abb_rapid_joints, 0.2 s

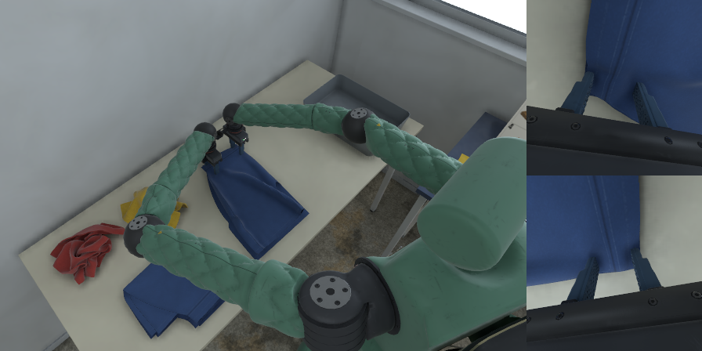R joints 78 -6 -102 41 90 -74 -66, 948 186 17, 0 0 -100, 91 41 0, 45. L joints 68 42 -83 79 75 -78 -29, 889 319 17, 1 0 -100, -92 -40 -1, 55. Torso joints 724. Base. Camera -51 439 1219, 55 -21 -81, -36 -93 -1
T_ROB_R: MoveAbsJ [77.8,-5.8,-101.8,41.1,89.6,-73.5,-65.8], vmax, fine, tool0;
T_ROB_R: g_MoveTo 44.8;
T_ROB_L: MoveAbsJ [68.3,42.4,-83.4,79.0,74.8,-78.4,-29.0], vmax, fine, tool0;
T_ROB_L: g_MoveTo 55.0;
Set_torso [723.9];
Set_base [0.0,0.0,0.0];

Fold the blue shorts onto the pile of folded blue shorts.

T_ROB_R: MoveAbsJ [77.8,-5.6,-101.8,41.6,89.4,-73.3,-65.5], vmax, fine, tool0;
T_ROB_R: g_MoveTo 42.0;
T_ROB_L: MoveAbsJ [68.1,42.4,-83.4,78.8,75.1,-78.5,-29.2], vmax, fine, tool0;
T_ROB_L: g_MoveTo 44.8;
